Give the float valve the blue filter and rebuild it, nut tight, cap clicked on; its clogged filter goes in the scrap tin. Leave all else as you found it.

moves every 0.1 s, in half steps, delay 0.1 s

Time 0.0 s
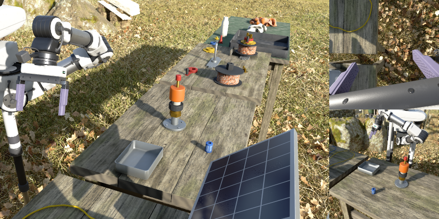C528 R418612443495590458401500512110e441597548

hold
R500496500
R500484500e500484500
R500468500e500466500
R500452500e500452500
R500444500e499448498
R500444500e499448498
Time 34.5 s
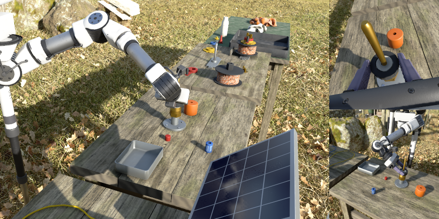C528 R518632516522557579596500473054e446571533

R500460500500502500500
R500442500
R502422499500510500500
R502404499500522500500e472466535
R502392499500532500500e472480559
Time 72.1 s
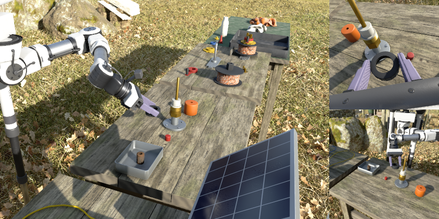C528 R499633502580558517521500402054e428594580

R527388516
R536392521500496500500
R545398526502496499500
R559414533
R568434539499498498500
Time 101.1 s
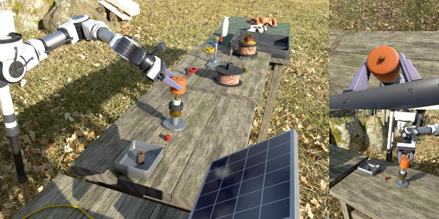C528 R520617514585553499499500400054e416587588

R500532500e504514500
R500518500
R500508500
hold
hold
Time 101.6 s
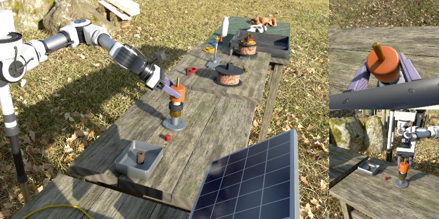C528 R520623514585552499499500400054e417590588

R500504500501500502514
R500502500
R500500500
hold
hold
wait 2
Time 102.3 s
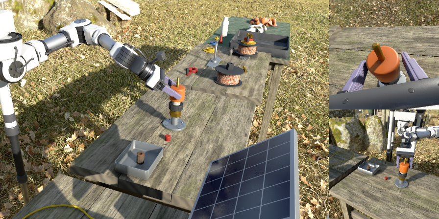C528 R520623514585553499499500400068e417590588

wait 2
R473498499500504500509
R443500495500510500500
R417508481500518500500e451500531
R411522464499522503475e456506529
R422540445499526503500e475518518
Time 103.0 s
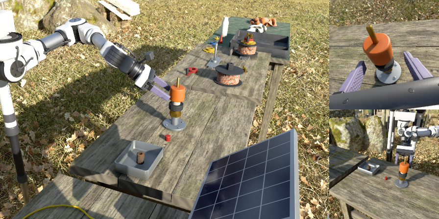C528 R509624511584553492490500400077e411590592

R439556433499526503500e499532507
R464570426501526502500e524542494
R486574425501524502500e540544482
R509566439501520502500
R523552459501514502500
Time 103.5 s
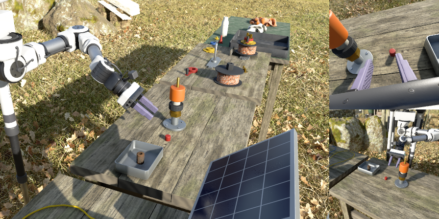C528 R498639495580554474469500405045e412598593

R520530480498508501500
hold
R500500500
hold
hold
R519516494
